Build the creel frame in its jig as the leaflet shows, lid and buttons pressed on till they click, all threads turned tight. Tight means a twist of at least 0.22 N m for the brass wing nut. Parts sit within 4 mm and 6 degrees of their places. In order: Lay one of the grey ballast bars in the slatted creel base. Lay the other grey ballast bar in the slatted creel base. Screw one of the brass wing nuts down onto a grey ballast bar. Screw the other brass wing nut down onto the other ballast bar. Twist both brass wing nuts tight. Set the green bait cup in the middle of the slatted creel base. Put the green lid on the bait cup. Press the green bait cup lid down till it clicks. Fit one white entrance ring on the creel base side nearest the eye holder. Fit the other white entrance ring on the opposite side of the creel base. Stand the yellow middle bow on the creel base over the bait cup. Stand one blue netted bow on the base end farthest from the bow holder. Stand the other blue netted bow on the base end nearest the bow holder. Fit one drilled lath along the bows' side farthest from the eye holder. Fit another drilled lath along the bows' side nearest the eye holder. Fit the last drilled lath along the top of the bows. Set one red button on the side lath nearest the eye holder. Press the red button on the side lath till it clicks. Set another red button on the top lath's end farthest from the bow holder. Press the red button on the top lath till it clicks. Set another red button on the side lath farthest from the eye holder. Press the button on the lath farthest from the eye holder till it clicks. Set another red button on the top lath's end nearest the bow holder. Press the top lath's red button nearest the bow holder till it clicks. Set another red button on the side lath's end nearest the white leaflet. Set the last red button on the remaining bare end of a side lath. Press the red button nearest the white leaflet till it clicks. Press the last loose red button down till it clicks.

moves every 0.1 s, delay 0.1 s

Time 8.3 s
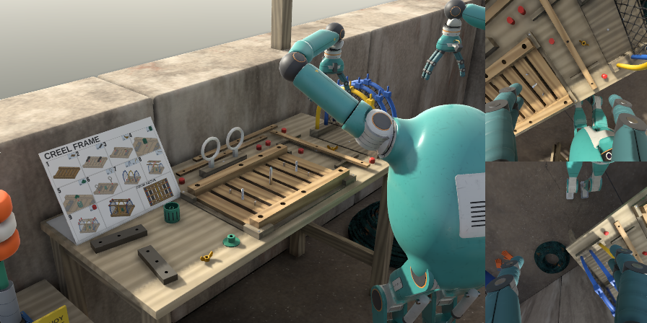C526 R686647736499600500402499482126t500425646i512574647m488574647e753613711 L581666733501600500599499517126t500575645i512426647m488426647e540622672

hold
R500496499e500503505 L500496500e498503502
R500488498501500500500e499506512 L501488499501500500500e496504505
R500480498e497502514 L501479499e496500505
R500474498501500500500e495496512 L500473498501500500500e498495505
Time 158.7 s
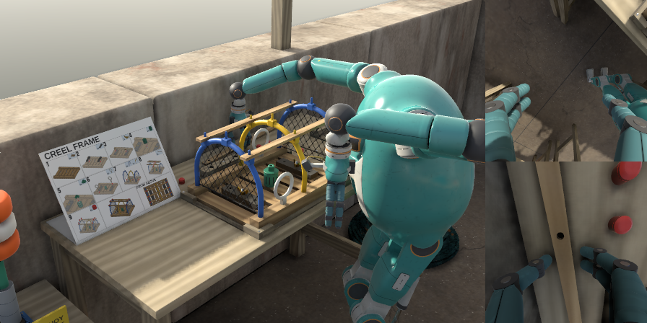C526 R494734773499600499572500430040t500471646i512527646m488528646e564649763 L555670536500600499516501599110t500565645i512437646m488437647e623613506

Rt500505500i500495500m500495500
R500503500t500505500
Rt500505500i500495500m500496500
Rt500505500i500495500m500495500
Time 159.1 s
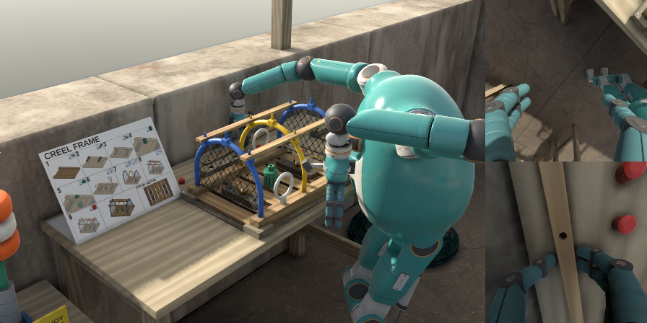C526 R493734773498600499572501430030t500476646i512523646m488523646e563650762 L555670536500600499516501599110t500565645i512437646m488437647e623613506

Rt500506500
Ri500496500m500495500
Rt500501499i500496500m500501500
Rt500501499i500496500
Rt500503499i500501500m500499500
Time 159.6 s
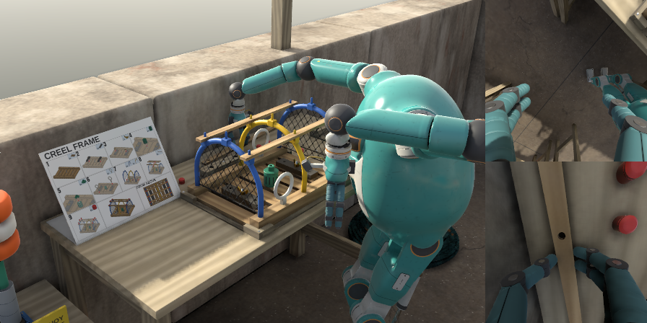C526 R493734773498600500572501430024t500477646i512518647m488520647e563650762 L555671536500600499516501599110t500565645i512437646m488437647e623613506

Rt500517495i500491497m500489497
Rt500529487i500481492m500479492
Rt500536480i500473487m500471487
hold
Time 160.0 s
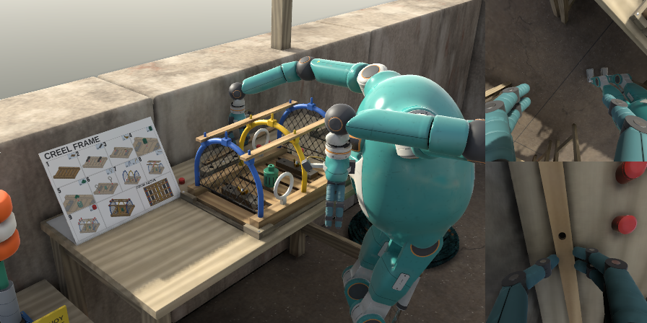C526 R493734773499600499572501430020t500481645i512517646m488519646e563650762 L555671536500600499516501599110t500565645i512437646m488437647e623613506

Rt500533481
Ri500473487
R500500500
R501486498
R502470495
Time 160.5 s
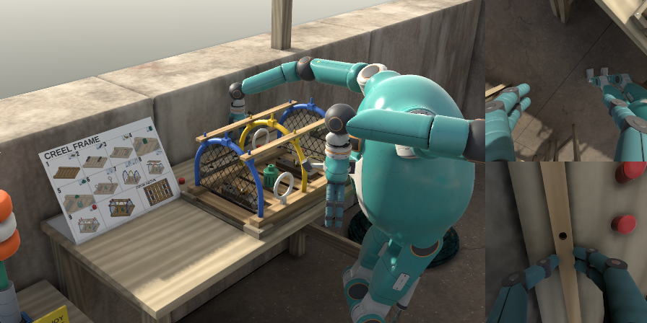C526 R493734773499600499572500430019t500482645i512517646m488519646e563650762 L555670536500600499516501599110t500565645i512437646m488437647e623613506

R504457483
R507452470e513468508
R509451462
R510453460
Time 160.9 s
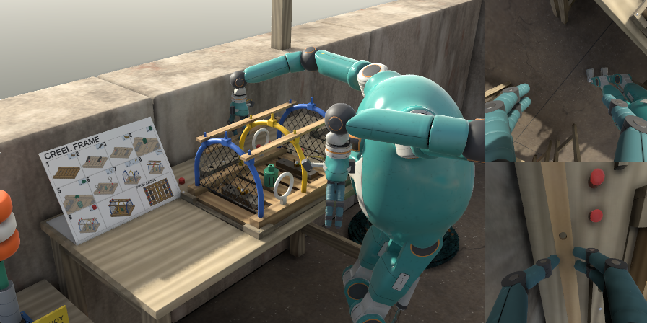C526 R495717766498600499572501430019t500482645i512517646m488519646e568639766 L555670536500600499516501599110t500565645i512437646m488437647e623613506

R510455459
R509454459
R510454459
R510454459e499481495
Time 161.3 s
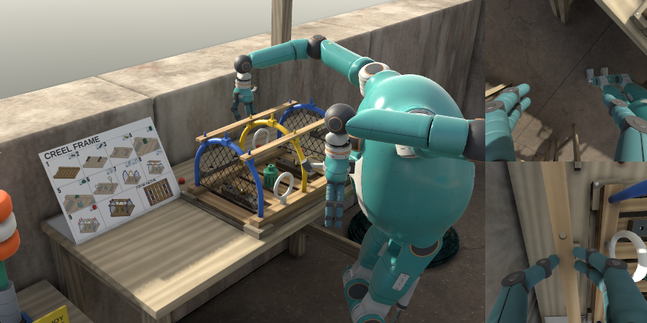C526 R499697748498600500572501430019t500482645i512517646m488519646e572629767 L555670536500600499516501599110t500565645i512437646m488437647e623613506

R510454459e496481493
R509454459e493483491
R510457458e490485489
R510457455
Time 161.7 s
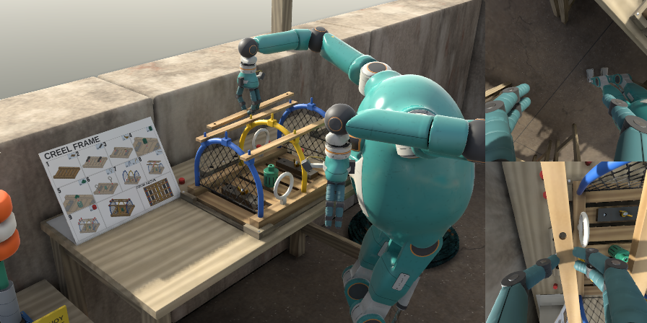C526 R504677730499600499572501430019t500482645i512517646m488519646e571621765 L555671536500600499516501599110t500565645i512437646m488437647e622613506

R512465451
R513471447
R513476445
R513479443e479485474
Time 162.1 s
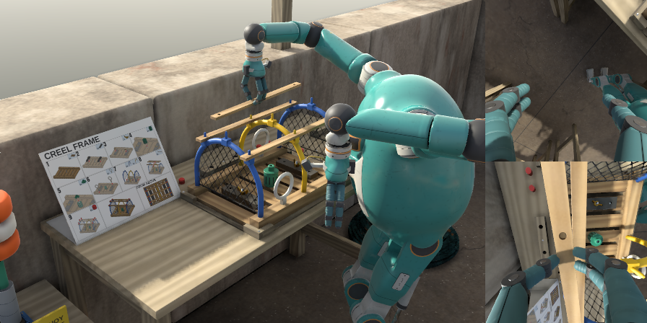C526 R509660709499600499572501431019t500482645i512517646m488519646e565615758 L555670536500600499516501599110t500565645i512437646m488437647e623613506

R514483442e479483470
R514488444
R511501457
R507512472500500500500
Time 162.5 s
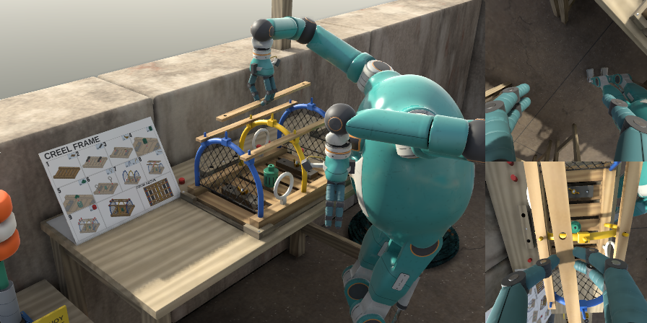C526 R516653683499600499572500430019t500482645i512517646m488519646e555609746 L555670536500600499516501599110t500565645i512437646m488437647e623613506

R503511487t500532482i500472486
R501504497
hold
hold
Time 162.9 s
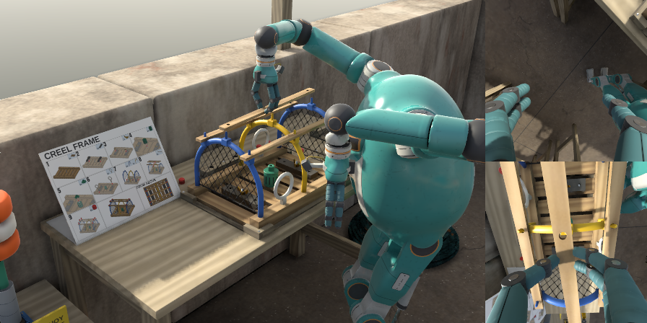C526 R518656676499600500572501430019t500482645i512517646m488519646e552610741 L555670536500600499516501599110t500565645i512437646m488437647e623613506

R501500500499504498500
R501500499498507497500
R501500500499505498500
R500500500500502499500
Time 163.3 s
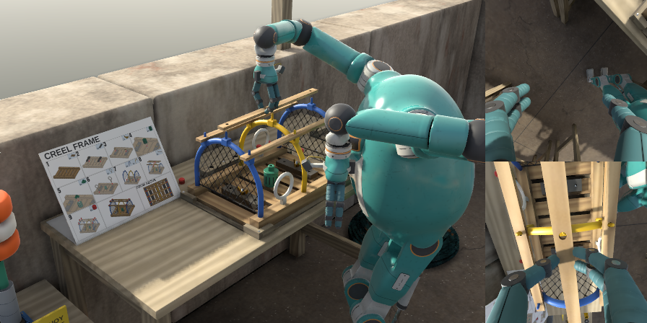C526 R518656676501600498568498427019t500482645i512517646m488519646e552610742 L555670536500600499516501599110t500565645i512437646m488437647e623613506

hold
hold
R500506500
R500512499
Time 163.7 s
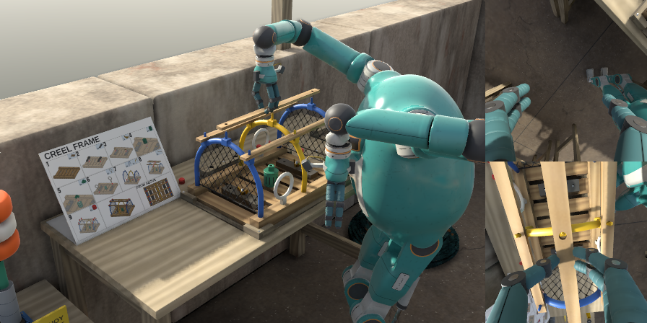C526 R518656676502600498567497426019t500482645i512517646m488519646e552610742 L555670536500600499516501599110t500565645i512437646m488437647e623613506

R500513499
R500511499
R500510500
R500510500
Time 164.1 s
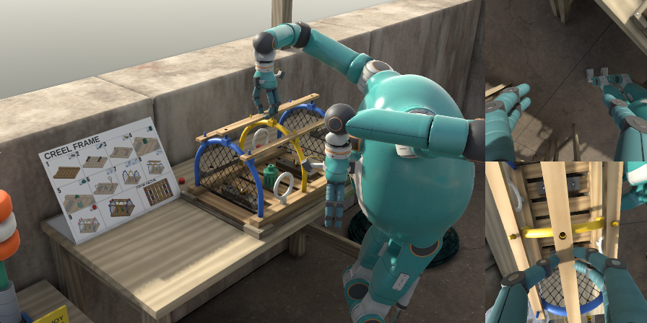C526 R518661675502600498567497426019t500482645i512517646m488519646e551612742 L555670536500600499516501599110t500565645i512437646m488437647e623613506

R500511500
R500510500
R500506500
hold
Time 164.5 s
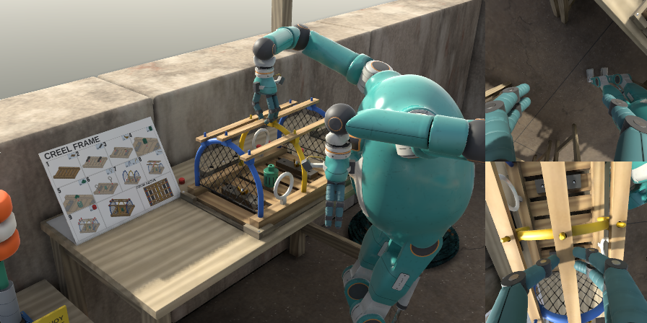C526 R518666675502600498567497426019t500482645i512517646m488519646e551615743 L555670536500600499516501599110t500565645i512437646m488437647e623613506

hold
R500502500t500517493i500485494m500485494
Rt500499500i500499500m500499500
Rt500499500i500501500m500501500
R500501500t500498500i500503500m500503500
R500498500t500498500i500504500m500504500
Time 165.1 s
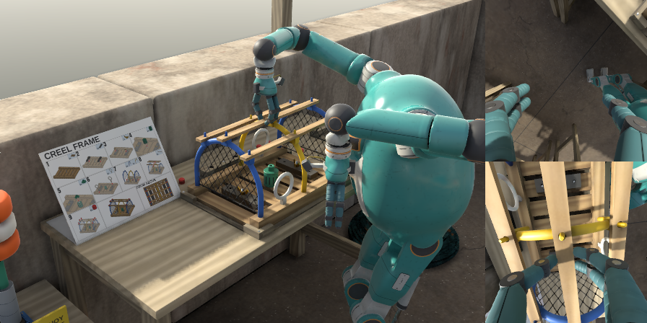C526 R518666675502600498567497426024t500479645i512519646m488520646e551615743 L555671536500600499516501599110t500565645i512437646m488437647e623613506

R500494500t500492500i500509500m500508500e502494499
R500485501t500492500e503490498
R501477504500501500500i500506500
R504475520500503500500
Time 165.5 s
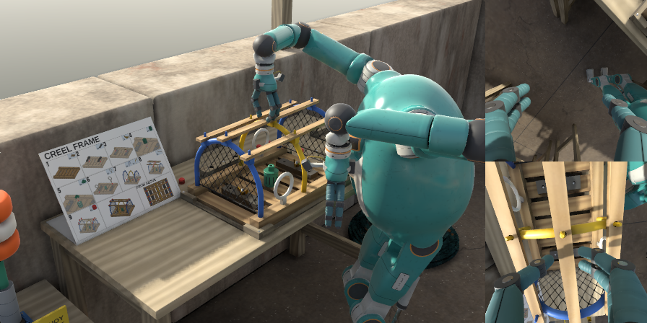C526 R518662676502600498567497425039t500472645i512527646m488527646e551612742 L555670536500600499516501599110t500565645i512437646m488437647e623613506

R507476537500506500500
R510488551500508500500i500501500
R512502557501510500500e537503537
R512510559501512500500e541505536
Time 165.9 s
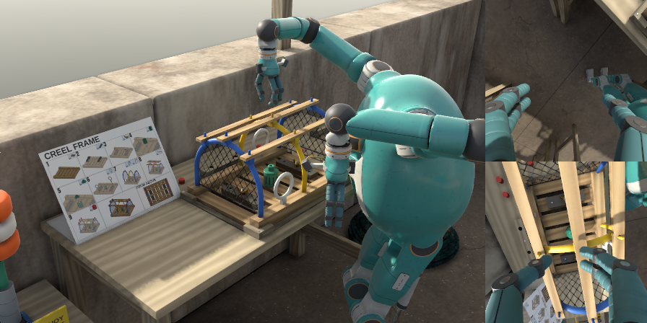C526 R521655693501600498559497419041t500470645i512528646m488529646e560610752 L555670536500600499516501599110t500565645i512437646m488437647e623613506

R512513557501512500500e543506533
R512515557501513499500
R512515558500514500500
R511514558500514500500
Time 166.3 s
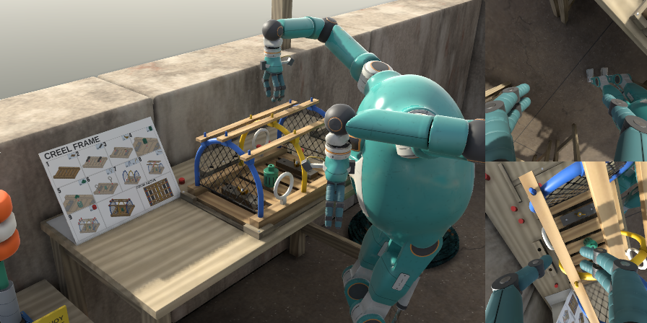C526 R527660718501600498542498409042t500470645i512529646m488529646e579613767 L555671536500600499516501599110t500565645i512437646m488437647e623613506

R512515558501514500500
R511518556501514500500
R511521555501515500500
R511526553501514500500
